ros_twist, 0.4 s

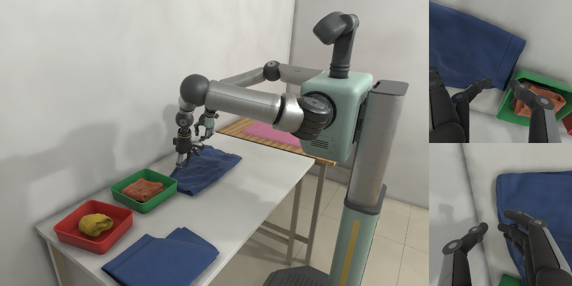R 759 -124 112, 35 0 -94, -94 -1 -35, 17, tips 0 -32 145, 23 15 148, 0 2 143, -23 12 148. L 605 208 121, 10 -5 -99, -22 97 -7, 29, tips 0 24 145, 23 -103 129, 0 -22 146, -23 -102 129. Base. Camera -181 1097 764, 52 -75 -41, -82 -57 0

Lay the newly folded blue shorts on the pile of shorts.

right_twist: {linear: {x: 0.000, y: 0.000, z: 0.000}, angular: {x: 0.00, y: 0.00, z: 0.00}}
right_gripper: {position: 0.017}
right_thumb: {thumb_x: 0.000, thumb_y: 0.000, thumb_z: 0.000}
right_index: {index_x: 0.000, index_y: 0.000, index_z: 0.000}
right_middle: {middle_x: 0.000, middle_y: 0.000, middle_z: 0.000}
right_ring: {ring_x: 0.000, ring_y: 0.000, ring_z: 0.000}
left_twist: {linear: {x: -0.049, y: -0.001, z: -0.009}, angular: {x: 0.15, y: 0.06, z: -0.69}}
left_gripper: {position: 0.029}
left_thumb: {thumb_x: 0.000, thumb_y: 0.000, thumb_z: 0.000}
left_index: {index_x: 0.000, index_y: 0.000, index_z: 0.000}
left_middle: {middle_x: 0.000, middle_y: 0.000, middle_z: 0.000}
left_ring: {ring_x: 0.000, ring_y: 0.000, ring_z: 0.000}
cmd_vel: {linear: {x: 0.000, y: 0.000}, angular: {z: 0.000}}
